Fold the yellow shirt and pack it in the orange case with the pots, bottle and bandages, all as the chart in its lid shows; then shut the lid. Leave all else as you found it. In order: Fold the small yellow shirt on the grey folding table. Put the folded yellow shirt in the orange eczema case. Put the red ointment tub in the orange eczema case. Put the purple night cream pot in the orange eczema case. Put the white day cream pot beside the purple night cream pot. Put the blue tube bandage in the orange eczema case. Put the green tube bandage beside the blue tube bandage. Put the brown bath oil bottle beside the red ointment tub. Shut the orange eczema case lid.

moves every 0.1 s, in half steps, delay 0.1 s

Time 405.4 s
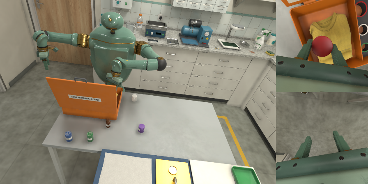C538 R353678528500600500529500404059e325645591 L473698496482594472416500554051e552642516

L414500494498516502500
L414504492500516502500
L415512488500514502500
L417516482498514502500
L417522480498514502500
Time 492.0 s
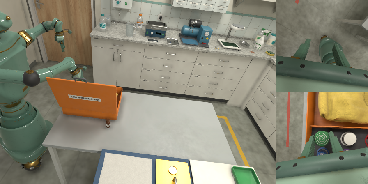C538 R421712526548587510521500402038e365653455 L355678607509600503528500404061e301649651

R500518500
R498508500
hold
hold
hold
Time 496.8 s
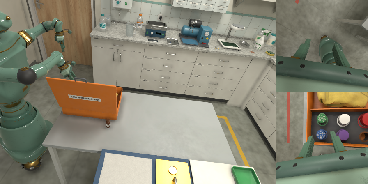C538 R400701523546588509518500402046e365643447 L355678607509600503528500404061e301649651

R438498464498506506500
R449500453498506506500
R454500445498508506500
R458500435500510506500
R459502426500510506500
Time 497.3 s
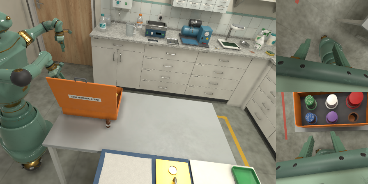C538 R383700512542591505512500401046e363640437 L355678607509600503528500404061e301649651

R463502420498512506500
R465502418498512504500
R471500418498512504500
R475500417498514504500
R481502417498514504500
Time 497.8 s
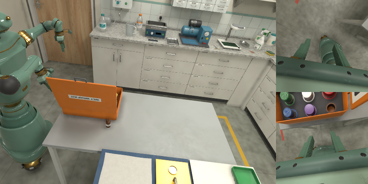C538 R374700493539592502503501400046e357640418 L355678607509600503528500404061e301649651

R485502419498514504500
R489502419500514504500
R491500416500516504500
R493500416498518502500
R495500418498518502500
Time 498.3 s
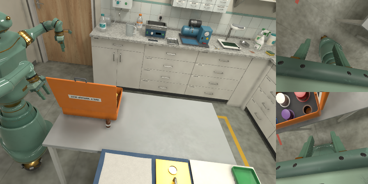C538 R369701469535593497489501401046e343641399 L355678607509600503528500404061e301649651

R495500420500518502500
R495500420500518502500
R495498422498520502500
R495498426498522502500
R496500430500524500500
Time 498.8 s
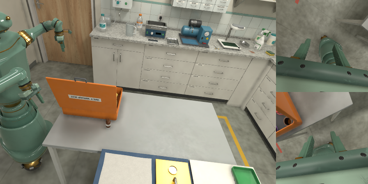C538 R368701447533594491472501404046e325643384 L355678607509600503528500404061e301649651

R494500432500526500500
R494500434498528500500
R496498434498530500500
R496498436500534500500
R496498442500534500500
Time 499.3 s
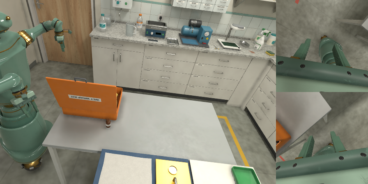C538 R367701428529594483449500414046e310645378 L355678607509600503528500404061e301649651

R497500456498526500500
R498500470498518500500
R497500486
hold
hold
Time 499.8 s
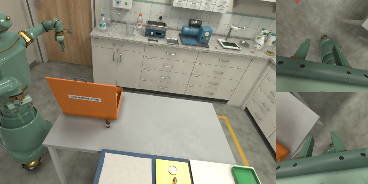C538 R366701418525594477432500427046e305646376 L355678607509600503528500404061e301649651

hold
B501500500
B503498500
B507496500
B511494500
B514492501
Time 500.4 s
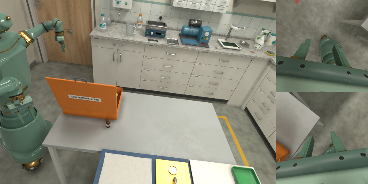C538 R367700417525594477432500427046e306646375 L356678606509600503528500404061e302649650

B517491501
B521489500
B524487500
B526486501
B527485501
